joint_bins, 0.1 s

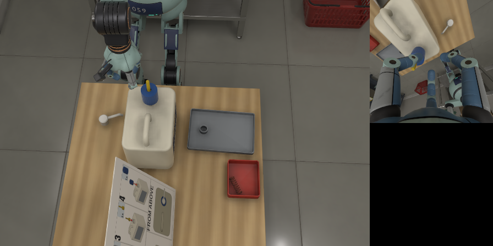R joints -7 26 66 -1 79 155, 556 66 292, -1 0 -100, -85 -53 1, 42, tips 0 -29 146, 25 14 146, -25 14 146. Torso joints 231. Camera 1185 313 1310, -44 -6 -89, -12 99 -1

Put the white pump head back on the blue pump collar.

134 130 135 128 119 118 82 128 128 128 128 128 128 128 128 128 128
